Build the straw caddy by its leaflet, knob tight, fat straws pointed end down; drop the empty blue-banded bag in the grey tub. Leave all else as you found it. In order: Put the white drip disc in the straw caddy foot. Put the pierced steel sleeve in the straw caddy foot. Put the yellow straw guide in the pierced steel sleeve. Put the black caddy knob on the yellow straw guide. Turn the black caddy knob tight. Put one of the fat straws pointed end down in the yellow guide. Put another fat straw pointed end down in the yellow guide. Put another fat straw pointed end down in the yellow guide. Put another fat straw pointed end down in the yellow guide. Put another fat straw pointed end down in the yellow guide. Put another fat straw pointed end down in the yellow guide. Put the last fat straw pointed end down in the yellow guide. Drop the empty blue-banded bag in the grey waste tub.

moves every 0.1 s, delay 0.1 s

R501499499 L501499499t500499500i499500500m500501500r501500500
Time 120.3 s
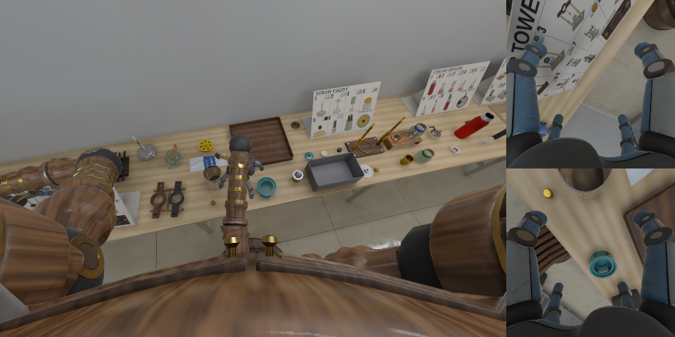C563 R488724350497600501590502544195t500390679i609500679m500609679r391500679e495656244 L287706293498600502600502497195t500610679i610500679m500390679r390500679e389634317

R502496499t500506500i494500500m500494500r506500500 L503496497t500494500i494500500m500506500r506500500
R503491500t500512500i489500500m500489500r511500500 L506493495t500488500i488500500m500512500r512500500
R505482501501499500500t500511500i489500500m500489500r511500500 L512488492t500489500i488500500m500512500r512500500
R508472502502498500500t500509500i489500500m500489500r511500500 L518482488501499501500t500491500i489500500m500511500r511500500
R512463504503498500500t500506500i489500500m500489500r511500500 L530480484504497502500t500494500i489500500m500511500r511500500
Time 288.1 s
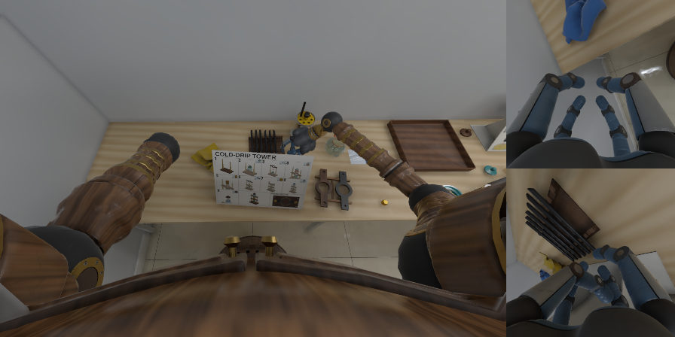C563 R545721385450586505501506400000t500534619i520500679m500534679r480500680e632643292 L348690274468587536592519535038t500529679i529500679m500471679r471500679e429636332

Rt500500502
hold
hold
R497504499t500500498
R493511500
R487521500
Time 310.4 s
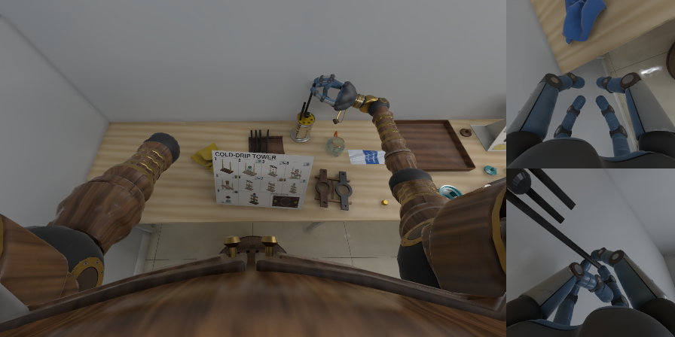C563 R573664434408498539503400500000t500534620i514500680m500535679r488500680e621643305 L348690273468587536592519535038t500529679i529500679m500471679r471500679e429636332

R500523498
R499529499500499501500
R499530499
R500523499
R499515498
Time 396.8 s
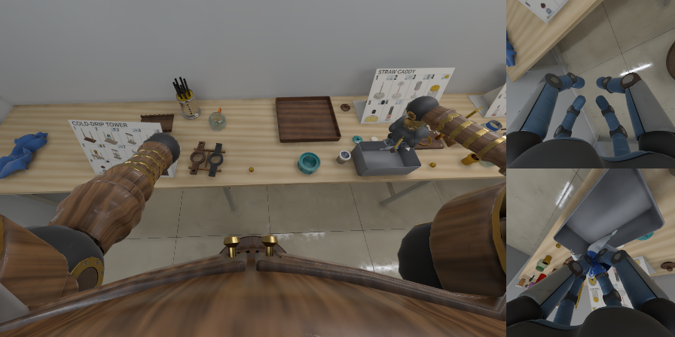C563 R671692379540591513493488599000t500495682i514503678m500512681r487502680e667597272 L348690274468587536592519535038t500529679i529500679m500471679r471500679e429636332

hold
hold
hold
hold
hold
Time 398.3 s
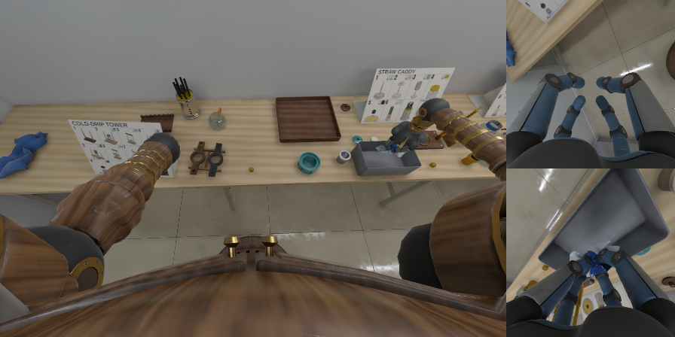C563 R674709380514599504496496600000t500495682i514503678m500512681r487502680e663604277 L348690274468587536592519535038t500529679i529500679m500471679r471500679e429636332

R500518498500500500500
R499511498
hold
R499500499
hold
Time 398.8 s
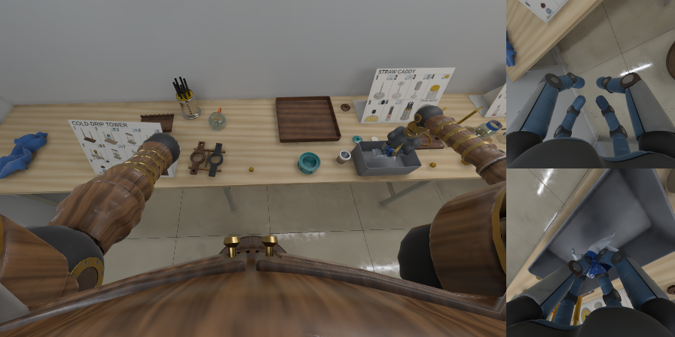C563 R674717380513599504496497600000t500495682i514503678m500512681r487502680e660610279 L348690274468587536592519535038t500529679i529500679m500471679r471500679e429636332

hold
hold
hold
hold
R500498499
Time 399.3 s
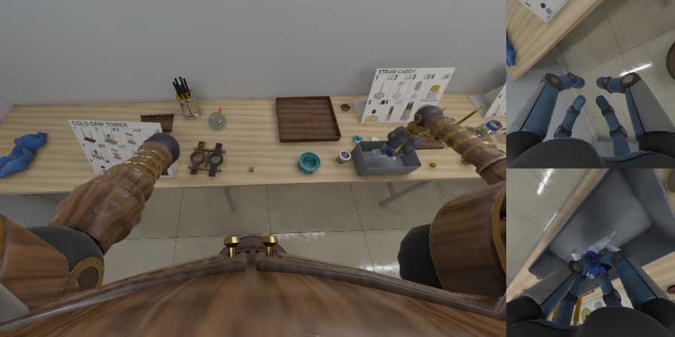C563 R674717380513599504496496600000t500495682i514503678m500512681r487502680e660609279 L348690274468587536592519535038t500529679i529500679m500471679r471500679e429636332

hold
hold
hold
hold
Rt500534476i460497469m500457464r542498466
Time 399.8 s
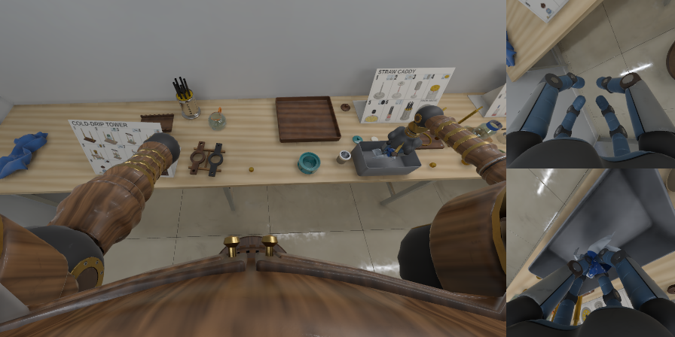C563 R675717380513599504496496600000t500495682i514503678m500512681r487502680e660609279 L348690274468587536592519535038t500529679i529500679m500471679r471500679e429636332

Rt500517488i476497481m500474478r525498479
Rt500491496i506497496m500508495r494498495
Rt500466498i526496500m500530500r474498499
Rt500462498i530496502m500532500r470497501
Rt500471500m500526502
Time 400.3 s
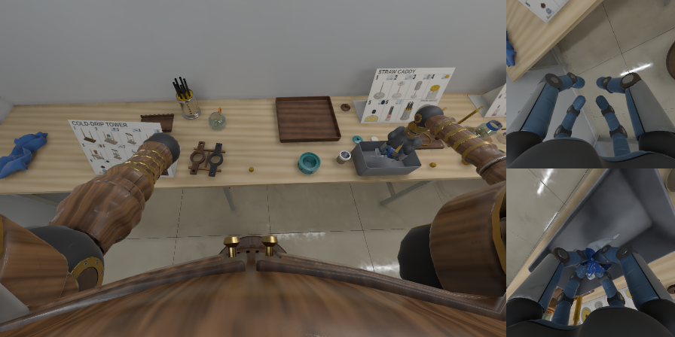C563 R675717380513599504496496600031t500476679i526500676m500526678r475501677e660609279 L348690274468587536592519535038t500529679i529500679m500471679r471500679e429636332

Rt500490499i510500501m500510500r489500501
Ri502500501r498500501
Rt500501500m500499500
Ri499500500r501500500
hold
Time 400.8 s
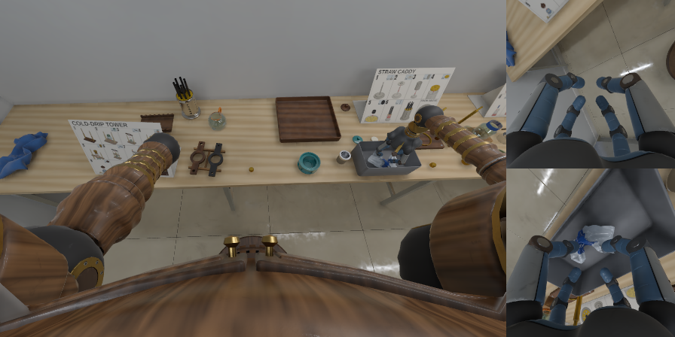C563 R675717380513599504496496600065t500458678i543500679m500542678r458500679e660609279 L348690274468587536592519535038t500529679i529500679m500471679r471500679e429636332

hold
hold
R499493499t500498500i502500500m500502500r498500500
R499487499t500492500i508500500m500508500r492500500
R499477499t500487500i513500500m500513500r487500500e505487500
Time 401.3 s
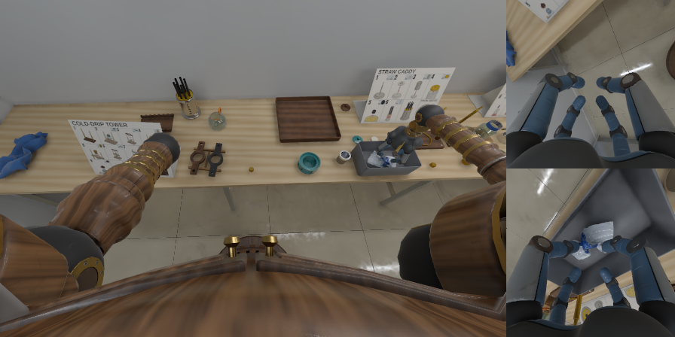C563 R675715380513599504496496600066t500457678i543500679m500543678r457500679e661609279 L348690274468587536592519535038t500529679i529500679m500471679r471500679e429636332

R498468498t500485500i516500500m500516500r484500500e507482498
R499458494e510479492
R500450489e512476487
R500447485e512473483
R500449482e511473482
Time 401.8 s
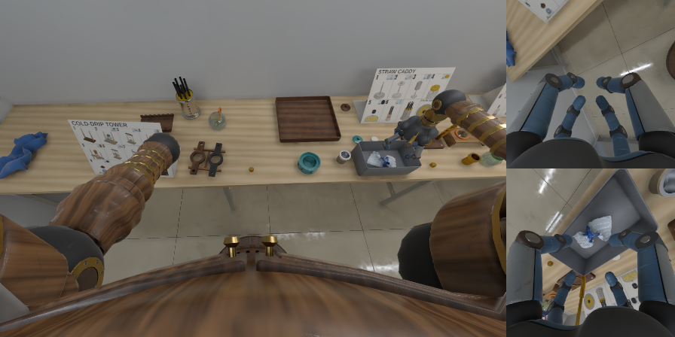C563 R675694377513599505496496600099t500441678i560500679m500559678r441500679e666599274 L348690274468587536592519535038t500529679i529500679m500471679r471500679e429636332

R499457483e508478485
R499466487e505485490
R499477492e503489495
R499486495
R499492497
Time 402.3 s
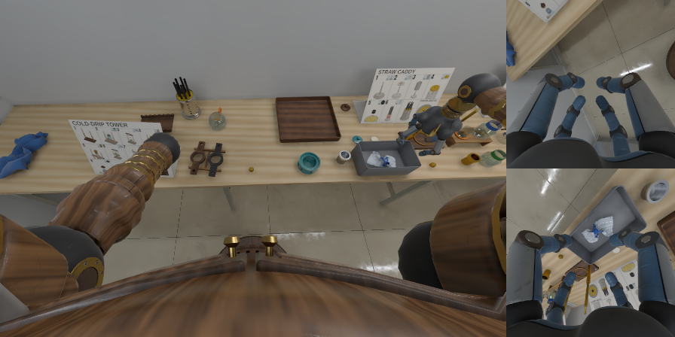C563 R675675371513599505496496600099t500441678i560500679m500560678r440500679e671588265 L348690274468587536592519535038t500529679i529500679m500471679r471500679e429636333

R499497498
hold
hold
hold
hold
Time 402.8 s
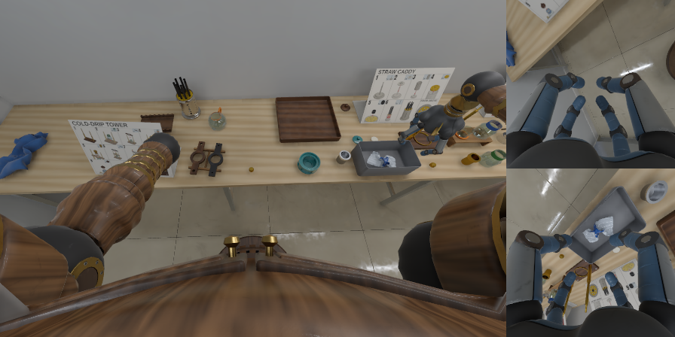C563 R675674370513599504496496600099t500441678i560500679m500560678r440500679e671587264 L348690274468587536592519535038t500529679i529500679m500471679r471500679e429636332

hold
hold
hold
hold
hold
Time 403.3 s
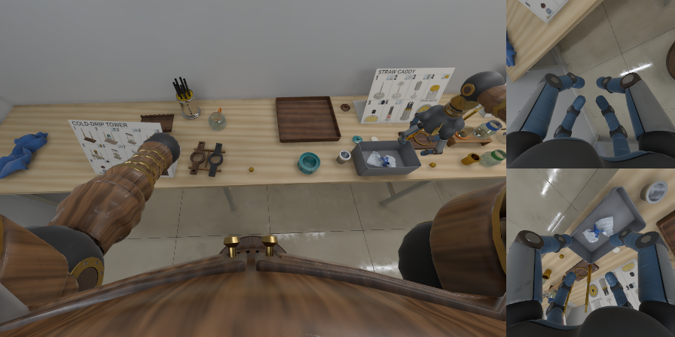C563 R675674370513599504496496600099t500441678i560500679m500560678r440500679e671587264 L348690274468587536592519535038t500529679i529500679m500471679r471500679e429636332

done
